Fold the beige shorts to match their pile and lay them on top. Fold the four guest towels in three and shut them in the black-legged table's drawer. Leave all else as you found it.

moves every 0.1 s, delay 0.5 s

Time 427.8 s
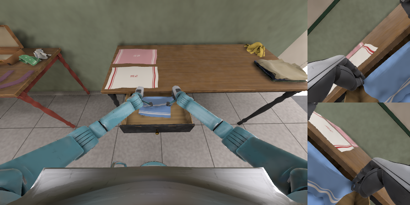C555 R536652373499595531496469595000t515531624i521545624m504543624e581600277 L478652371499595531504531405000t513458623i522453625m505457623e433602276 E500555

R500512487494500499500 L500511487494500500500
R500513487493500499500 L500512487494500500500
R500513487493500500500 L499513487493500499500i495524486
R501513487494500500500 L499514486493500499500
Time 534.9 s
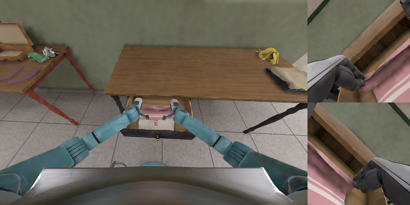C555 R533665354501596526503474596000t515541623i522550626m505539620e580607265 L475665356501596526497526404000t514463624i521452625m505453624e425606267 E500555

R500510492496500500500e501499501 L499511492495500500500
R500506495497500500500 L499507495
L500503498
hold
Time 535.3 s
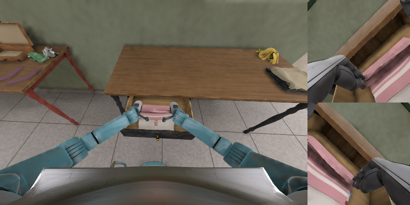C555 R533670350501598519503481598000t516541623i522550626m505539620e580607264 L474669352500598519497519402000t514463624i521452625m505452624e425605268 E500555

hold
hold
hold
R500501500
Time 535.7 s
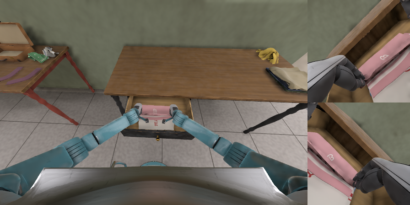C555 R533673347500599514503486599000t515541623i522550626m505539620e580607265 L474673349500599514497514401000t514463624i521452625m505452624e425606267 E500555

R500503499 L500502499
R500504497 L500504497499500500500
R500505497 L500505497
R500505497499500500500 L499505497
R500505497 L499505497499500500500
R501505497 L499505497
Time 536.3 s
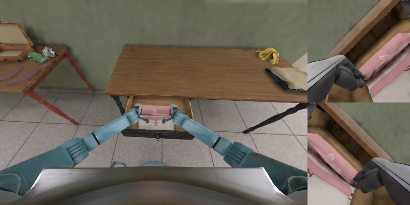C555 R533673347500599514503486599000t515541623i522550626m505539620e580607265 L474673349500599514497514401000t514463624i521452625m505452624e425606267 E500555

R501506497 L500505498
R500505498499500500500 L500505498
R500504498 L500504498499500500500
R500504499 L499504498
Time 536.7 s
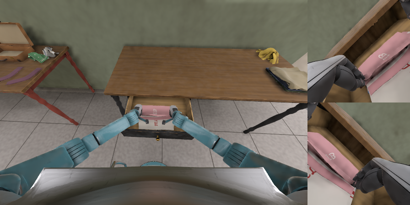C555 R533675346500599513503487599000t515541623i522550626m505539620e580607264 L474675347500599513497513401000t514463624i521452625m505452624e425606267 E500555

R500504498499500500500 L499504498499500501500
R500504499 L499504498
R500504499 L500504499499500500500
R500504499499500500500 L500504499
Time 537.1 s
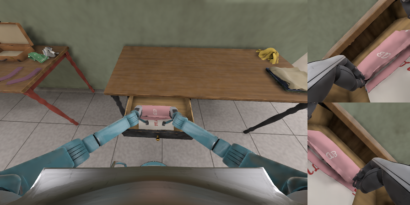C555 R533677345500599512503488599000t516541623i522550626m505539620e579607263 L474677346501599512497512401000t514463624i521452625m505452624e426606266 E500555

R500504499 L500504499
R501504499 L500504499
R501504499 L500504499
L500503500
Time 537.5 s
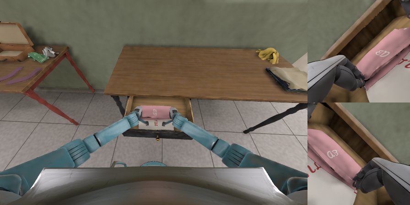C555 R533679344500599511503489599000t516541623i522550626m505539620e578608263 L474679346500599511497511401000t514463624i521452625m505452624e427607266 E500555

R500501500
hold
hold
hold
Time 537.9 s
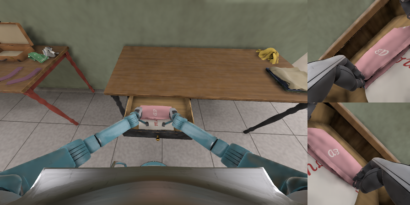C555 R533681343500599510503490599000t516541623i522550626m505539620e578608263 L474681345500599510497510401000t514463624i521452625m505452624e428607266 E500555

R500500499498501500500t504531484i496475486m500499499 L499500499498500500500t506464482i497522488m500508495
R500499498496501500500t502514494i498491495m500510503 L499499498496500501500t504482492i499505497m499497499
R500497498496500500500t500491501i499513501m499521505 L499498497495500501500t502505499i500486501m499487501
R500497497495500500500t499480502i499519501m499526505 L500498497495500500500t501515500i500478501m500482501
R500498496495500500500t499476502i500521499m499524504 L500498496495500500500t501519501i499479500m500482501
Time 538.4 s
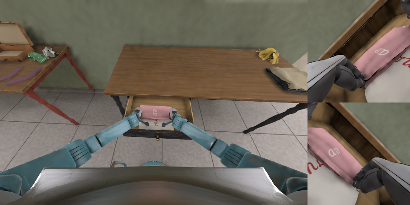C555 R533681343500599511503489599000t516541623i522550626m505539620e577608263 L474681345500599510497510401000t514463624i521452625m505452624e428607266 E500555

R499498495495500500500t500484501i500515498m499522501 L500498495495500500500t500514501m500486501
R499499495495500500500t500495499m500511500 L500499495495500500500t500505500i500495499m500493500
R499499495495500500500t500501500i500499500m500503501 L500499495495500500500
R499499495496500500500t500502500i500496501 L500499495496500500500i500501500
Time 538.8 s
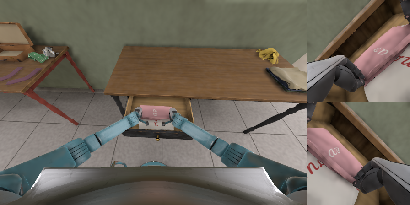C555 R533681342500600505504495600009t515535624i521561627m504556624e578607264 L474681344500600504497504400009t515465623i521441626m504441625e427606267 E500555

R500498496m500497500 L499498496497500500500
R500498496499500500500i500498500 L499498496
R500497497 L500497497
hold
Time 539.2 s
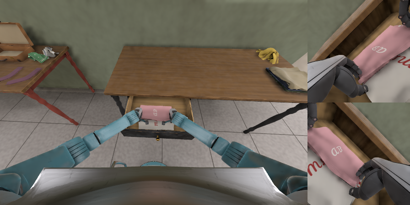C555 R533680340500600497504503600039t515521624i521575625m504575625e579607265 L474680341500600497497497400035t515478624i521428625m504428625e426605268 E500555

hold
hold
hold
hold
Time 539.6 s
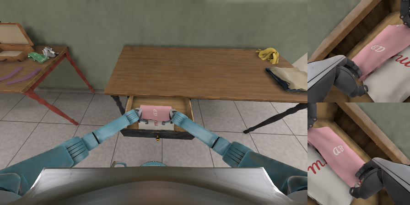C555 R533679338500600495504505600034t515522625i521571625m504572625e579607265 L474679340500600494497494400035t515478624i521429625m504428625e425605268 E500555

R499500500
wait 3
R500496500 L500496500
R500492500 L500491500501500500500
R500490500500499501500 L500489500
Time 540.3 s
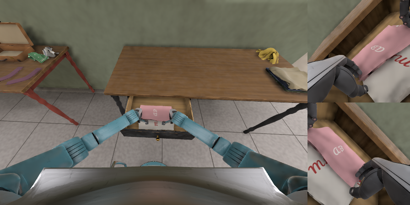C555 R533679338500600495504505600034t515522625i521571625m504572625e579607265 L474679340500600494497494400035t515478624i521429625m504428625e425605268 E500555

R500490499e508498501 L500490500501500500500
R500490500501500500500e507498501 L500490501
R500489500 L500489501501500500500
R501483500502500500500 L499482501502500500500e492496501
R502476501 L499476501503500500500e489496501
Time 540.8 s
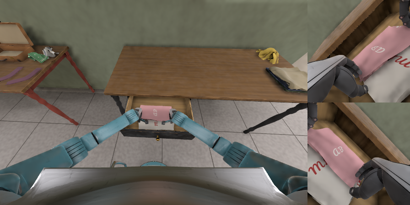C555 R532677338500600495504505600034t515522625i521571625m504572625e581607265 L474677340500600495497495400035t515478624i521429625m504428625e424605267 E500555

R502472501503500500500 L498472502503500500500e489496501
R502472502503500500500 L499472501503500500500e490497501
R502472502503500500500 L498472502503500500500
R502474502503500500500 L499474501503500500500
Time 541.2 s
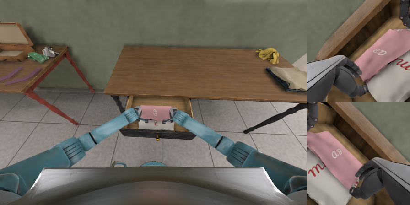C555 R533672338500600497503503600034t515522625i521571625m504572625e584605265 L474672340500600497497497400035t515478624i521429625m504428625e421604267 E500555

R501484500 L499483501
R500494500
hold
hold
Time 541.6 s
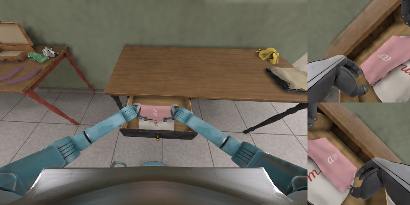C555 R533660339500600501503499600034t515522625i521571625m504572625e588604265 L473660341500600501497501400035t515478624i521429625m504428625e417603267 E500555

hold
R502491499502500499500t500494500i500506500m500505500 L499490500501500500500t500506500i500493500m500494500
R503481499503500499500t500492500i500508500m500507500 L497481499503500500500t500507500i500492500m500492500
R503476498503500500500 L496476499504500500500
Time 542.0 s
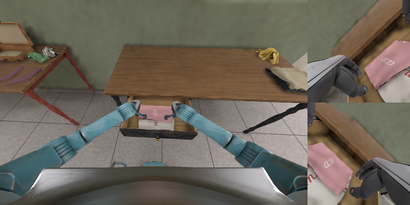C555 R534654339499600503503497600034t515522625i521571625m504572625e589604265 L473654341500600504497504400035t515478624i521429625m504428625e415602268 E500555

R502476498503500500500 L496477498503500500500m500497500
R503477498503500499500 L497476499503500499500
R504476500504500499500m500501500e509494503 L496476498503500499500t500501500
R507469504506500500500 L491472496502499500500e487492502
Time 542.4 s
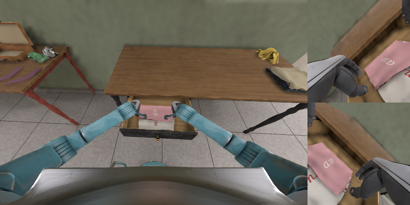C555 R534652339500600505503495600040t515520625i521574625m504574625e590603264 L473652341500600505497505400040t515481624i521426625m504425625e414602267 E500555

R511463509507499500500 L485467495502499500500
R512460512508499500500 L482465494502499500500
R512460512509499499500 L482465494502499500500
R512461511509499500500 L482465494
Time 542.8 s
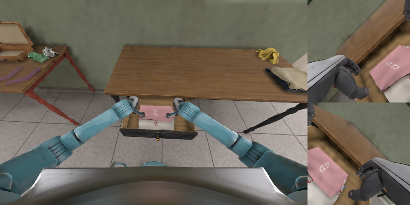C555 R536642338501600509503491600049t515515625i521579625m504579625e593602264 L471642341501600510497510401049t515485624i521421625m504420625e411601267 E500555

R513461512509499500500 L482465494501499500500
R513460512509499500500 L482465494502498500500
R513460512509499499500e514485507 L482465494e484485503
R513461512509499499500 L482465494502499501500e484483504
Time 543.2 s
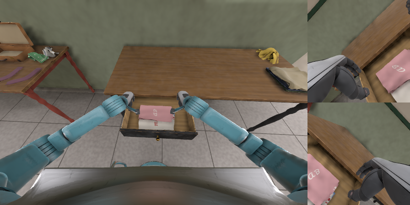C555 R540627342500598520502480598050t515514625i521579625m504579625e599597266 L465628338501599513498513401050t515485624i521421625m504420625e403596267 E500555

R512463511509499500500 L483467494
R507476507 L490479496501499500500
R503491502502499500500
hold
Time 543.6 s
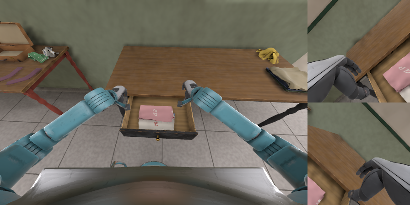C555 R545610348500594533500467594050t515514625i521579625m504579625e604592269 L457613336501599516500516401050t515486624i521421625m504420625e396591267 E500555

R500501500
L500500500
hold
hold
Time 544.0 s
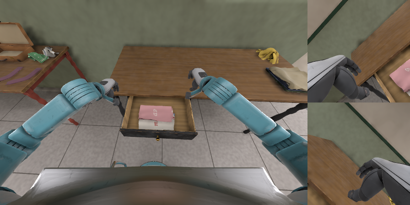C555 R549597352500591542499458591050t515514625i521579625m504580625e607589271 L452602334500598518501518402050t515486624i521421625m504420625e393587268 E500555

B500496500
B501488500
B502478500
B502469500
B502461500
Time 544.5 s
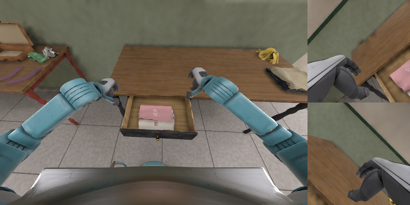C555 R549597352500591542499458591050t515514625i521579625m504580625e607589270 L452602334500598518501518402050t515486624i521421625m504420625e393587268 E500555

B503454500
B504447501
B504442501
B504438501
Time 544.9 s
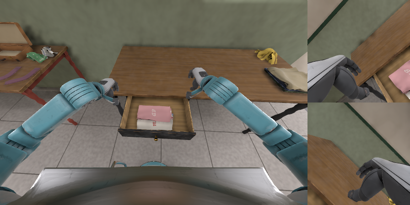C555 R549597352500591542499458591050t515514625i521579625m504580625e609589270 L452602334500598518501518402050t515486624i521421625m504420625e395587268 E500555

B504434500
B504432500
B505431500
B505432501
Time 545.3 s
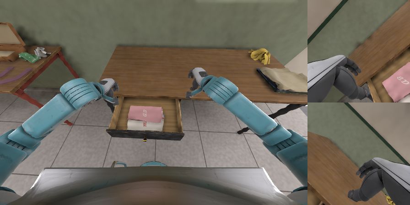C555 R549597352500591542499458591050t515514625i521579625m504580625e611589270 L452602334500598518501518402050t515486624i521421625m504420625e396587268 E500555

B505433501
B504435500
B504439500
B503444501
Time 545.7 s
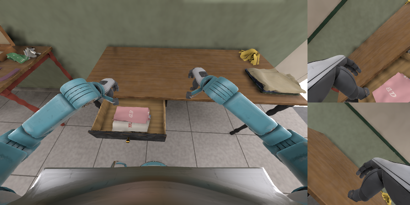C555 R549597352500591542499458591050t515514625i521579625m504580625e611589271 L452602334500598518501518402050t515486624i521421625m504420625e396587268 E500555

B503450501
B503457500
B503465500
B502473500
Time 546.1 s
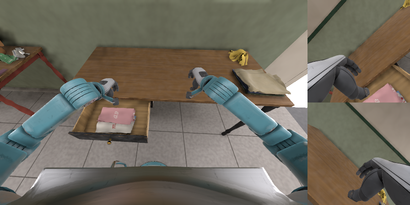C555 R549597352500591542499458591050t515514625i521579625m504580625e610589270 L452602334500598518501518402050t515486624i521421625m504420625e396587268 E500555

L498500500 B501481500
B500490500
B501496500
B504495500
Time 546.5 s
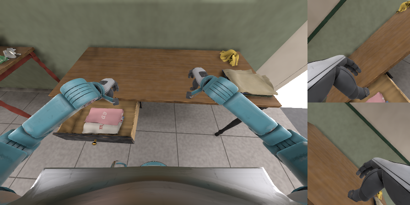C555 R549597352500591542499458591050t515514625i521579625m504580625e608589270 L452602334500598518501518402050t515486624i521421625m504420625e394587268 E500555

B508489500
B513482500
B518475500
B521470500
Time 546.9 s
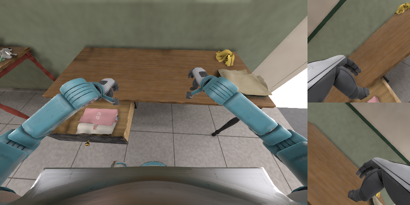C555 R549597352500591542499458591050t515514625i521579625m504580625e607589270 L452602334500598518501518402050t515486624i521421625m504420625e392587268 E500555

B525465500
B528460500
B531456501
B534452501
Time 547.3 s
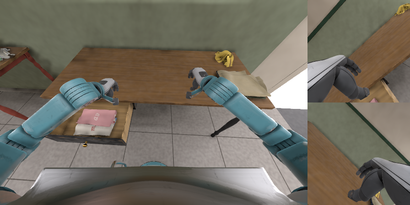C555 R549597352500591542499458591050t515514625i521579625m504580625e609589272 L452602334500598518501518402050t515486624i521421625m504420625e394587269 E500555

B536449500
B538447500
B539445500
B541443500
